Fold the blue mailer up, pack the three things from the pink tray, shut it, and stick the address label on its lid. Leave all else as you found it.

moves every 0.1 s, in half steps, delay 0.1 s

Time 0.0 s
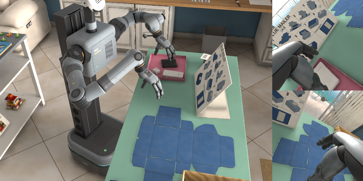C540 R519754551499600500583501444096t517487622i529606624m506607625r482607621e431733513 L544762648500600500417500556096t517513622i529394624m506393625r482393621e496738743

hold
B500500498
B500500492
B500500483
B499500474
L499500497 B499500466
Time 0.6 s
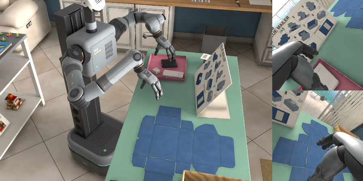C540 R518754550499600500582501443096t517487622i529606624m506607625r482607621e428733513 L544762647500600500418500557096t517513622i529394624m506393625r482393621e498738742

R497500498 B499500459
B499500452
B498500446
B498500440
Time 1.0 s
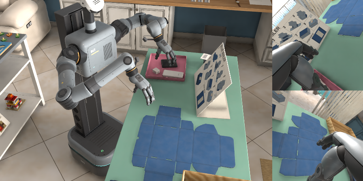C540 R505754538499600500575501433096t517487622i529606624m506607625r482607621e412733514 L544762632500600500426500567096t517513622i529394623m506393625r482393621e509738733

L498498499 B498500434
B498500429
R498500499 B498500424
L498500499 B498500421
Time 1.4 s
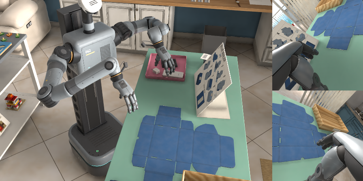C540 R484754525499600500560501420096t517487622i529606624m506607625r482607621e388733519 L539762609500600500440500580096t517513622i529394623m506393625r482393621e525737715

B498500418
B498500417
B498500416
L500500500 B497500415
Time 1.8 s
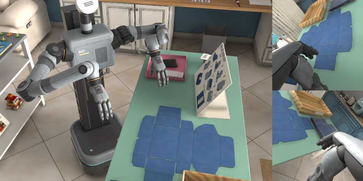C540 R454754515500600501540501408096t517487622i529606624m506607625r482607621e359733531 L527762583500600500460500592096t517513622i529394623m506393625r482393621e539737689

B497500416
B498500417
B498500420
B498500423
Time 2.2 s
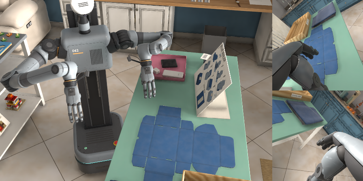C540 R421754512500600501516501401096t517487622i529606624m506607625r482607621e333733552 L509762560500600500484500599096t517513622i529394623m506393625r482393621e547737659

B498500427
B498500431
B498500436
B498500443
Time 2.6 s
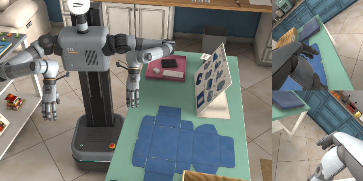C540 R395754515500600501496501400096t517487622i529606624m506607625r482607621e315733574 L491762545500600500504500600096t517513622i529394623m506393625r482393621e547737632

L502500501 B498500450
B499500457
R503498499 B499500463
B499500471
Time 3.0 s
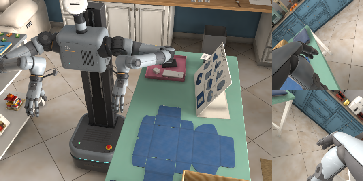C540 R374754522500600501480501402096t517487622i529606624m506607625r482607621e306733592 L474762536501600500521500598096t517513622i529394623m506393625r482393621e544737614

L502500501 B499500479
R502500501 B500500488
R503500499
L503500499 B505500501
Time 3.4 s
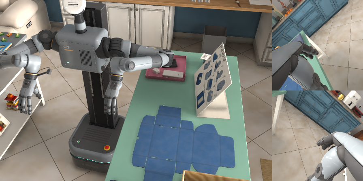C540 R365754527500600501471501404096t517487622i529606624m506607625r482607621e302733600 L465762532501600500529500596096t517513622i529394623m506393625r482393621e542738606

B514500503
B523500505
B532500507
B540500508
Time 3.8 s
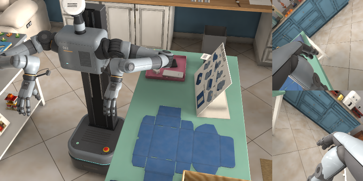C540 R364754522500600500472500404096t517487622i529606624m506607625r482607621e301733595 L464762528500600500528500596096t517513622i529394623m506393625r482393621e540738601

B548500509
B554501510
B560501511
B564501510
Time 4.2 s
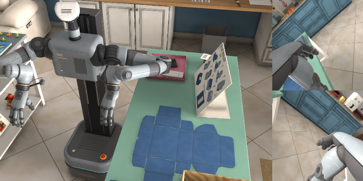C540 R361754501500600501474500403096t517487622i529606624m506607625r482607621e297733573 L462762510500600500526500597096t517513622i529394623m506393625r482393621e536738585

B568501510
B570501511
B571501511
B569501510
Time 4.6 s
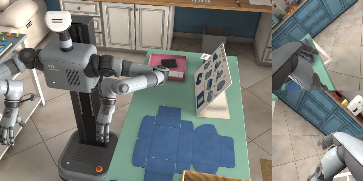C540 R358754471500600501477501403096t517487622i529606624m506607625r482607621e292733541 L458762483500600500523500597096t517513622i529394624m506393625r482393621e530738561

B568501511
B565501510
B561501509
B555500508
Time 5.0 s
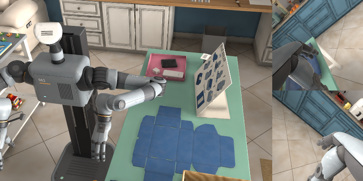C540 R356754441500600501481501402096t517487622i529606624m506607625r482607621e287733508 L456762456500600500519500598096t517513622i529394624m506393625r482393621e525738537

B549500507
B542500507
B534500507
B526500504
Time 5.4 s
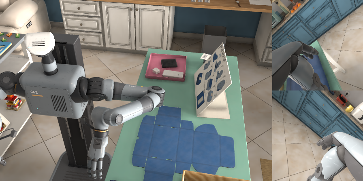C540 R355754418500600501483501401096t517487622i529606624m506607625r482607621e285733484 L454762435501600500517500599096t517513622i529394623m506393625r482393621e522738518

B516500502
B507500501
B501500503
B498500509
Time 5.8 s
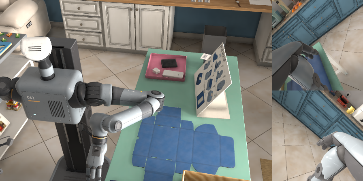C540 R355754410500600501484501401096t517487622i529606623m506607625r482607621e284733475 L454762428500600500516500599096t517513622i529394623m506393625r482393621e521738512

B497500517
B496500526
R503500499 B496500533
B495500539
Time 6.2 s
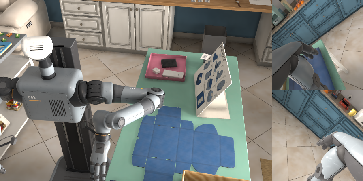C540 R360754410500600501488501401096t517487622i529606623m506607625r482607621e287733472 L459762432501600500512500599096t517513622i529394623m506393625r482393621e522738518

B494500544
L502500501 B492500550
B492500557
B491500562
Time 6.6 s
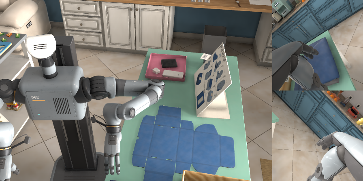C540 R377754409500600501501501400096t517487622i529606623m506607625r482607621e296733461 L472762444500600500499500600096t517513622i529394623m506393625r482393621e523738537

R502500501 L501500503 B491500567
R502500501 B490499572
B489499576
B489499579
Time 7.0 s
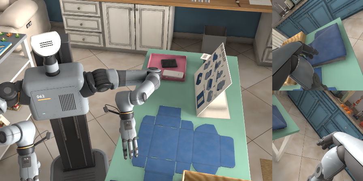C540 R403754411500600501521501402096t517487622i529606623m506607625r482607621e313733446 L489762464500600500479500598096t517513622i529394623m506393625r482393621e520738566

B489499581
R500500500 B488499584
B488499585
B488499586
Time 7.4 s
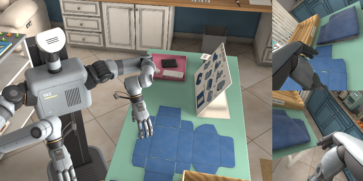C540 R433754421499600501543501410096t517487622i529606623m506607625r482607621e337733434 L503762493500600500457500590096t517513622i529394623m506393625r482393621e509738599

B488499586
B488499585
B488499584
B489499583
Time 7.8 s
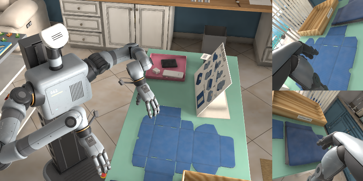C540 R460754439499600500565501424096t517487622i529606623m506607625r482607621e365733427 L510762527500600500435500576096t517513622i529394623m506393625r482393621e490738631

B489499580
B489499577
B490499573
B490499569
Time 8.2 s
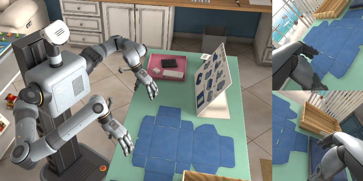C540 R482754462499600500581501441096t517487622i529606623m506607625r482607621e392733428 L509762559500600500419500559096t517513622i529394623m506393625r482393621e464738655

B491499564
B492499559
B493499553
R499500497 L501500498 B493499547
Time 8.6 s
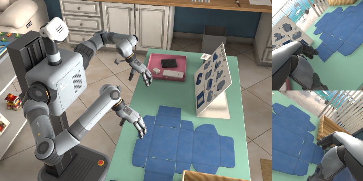C540 R493754482499600500590501457096t517487622i529606623m506607625r482607621e413733433 L503762582500600500410500544096t517513622i529394623m506393625r482393621e440738670

B494499540
B495499534
B496500527
L501500498 B497500521
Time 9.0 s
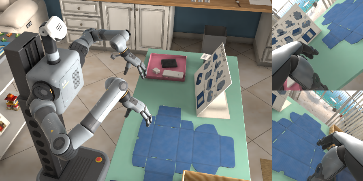C540 R500754500499600500595501470096t517487622i529606623m506607625r482607621e426733438 L496762600500600500405500530096t517513622i529394623m506393625r482393621e422738677

R499500497 B498500513
B499500506
L501498498
hold
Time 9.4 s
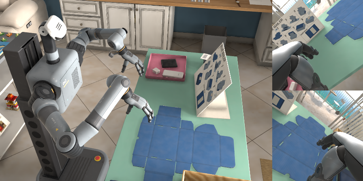C540 R502754505499600500597501474096t517487622i529606623m506607625r482607621e430733440 L493762605500600500403500526096t517513622i529394623m506393625r482393621e416738679

hold
R500500500
hold
L498500499
hold
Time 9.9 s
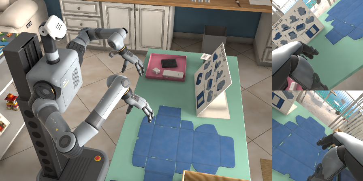C540 R502754505499600500597501474096t517487622i529606623m506607625r482607621e430733440 L493762605500600500403500526096t517513622i529394623m506393625r482393621e417738679

hold
hold
L501500498
L501500491494498501500
L503498480486498501500
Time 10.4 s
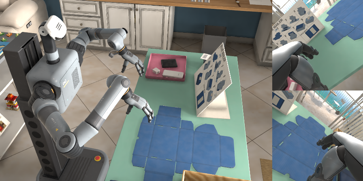C540 R502754505499600500597501474096t517487622i529606623m506607625r482607621e430733440 L493762604500600500403500525096t517513622i529394623m506393625r482393621e417738679

L506496471477496503500
L508494460470494503500
L509492447464494506500
L512486439455492508500
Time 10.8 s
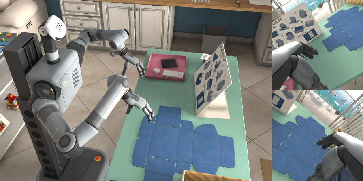C540 R502754505499600500597501474096t517487622i529606623m506607625r482607621e430733440 L494761597498598482402502522096t517513622i529394623m506393625r482393621e418740678

L512478430446488511500e519520493
L514470424438486516500e522522490
L514462420433486522500e525528490
L518454417428486526500e533530485
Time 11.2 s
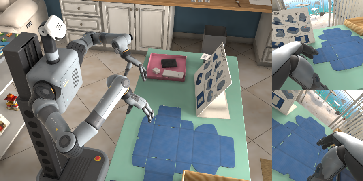C540 R502754505499600500597501474096t517487622i529606623m506607625r482607621e430732440 L497755580491582444401498513096t517513622i529394623m506393625r482393621e423744677

L521444417422484532500e534532483
L523436420417482540500e536534480
L528430428414482548500e540532477
L534428434412484556500e546528474
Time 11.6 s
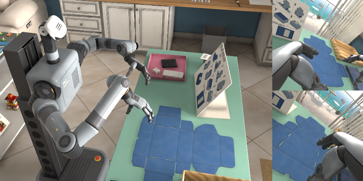C540 R502754505499600500597501474096t517487622i529606623m506607625r482607621e430732440 L500744563485542411402481507096t517513622i529394623m506393625r482393621e431750673

L543430442412486563500e550524472
L550436449412486571500e553520467
L559446454412488578500e557518465
L566460461412490587500e559514461
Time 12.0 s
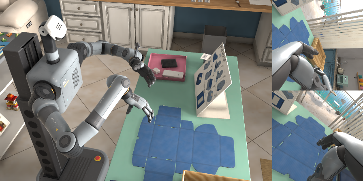C540 R502754505499600500597501474096t517487622i529606623m506607625r482607621e430732440 L511725548495466406422442525096t517513622i529394623m506393625r482393621e442755667

L578474468410490597500e561502462
L584484479411492607500e561488465
L588494491413494611500e556480471
L587500504417496613500
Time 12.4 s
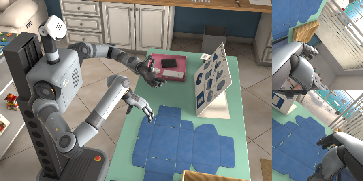C540 R502754504499600500597501474096t517487622i529606623m506607625r482607621e430733440 L529718543543429445470431566096t517513622i529394623m506393625r482393621e455756658

L580506514420496611500
L571512518425496607500e533460492
L560518518428496602500e526460495
L547522515432494596500e523462497
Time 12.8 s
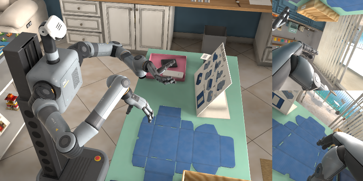C540 R502754505499600500597501474096t517487622i529606623m506607625r482607621e430733440 L548721547591463481509473596096t517513622i529394623m506393625r482393621e464750654

L536528510435492594500e520462498
L526532507439490592500e518462497
L518536502443488589500e517466496
L508540498446484589500e515470495
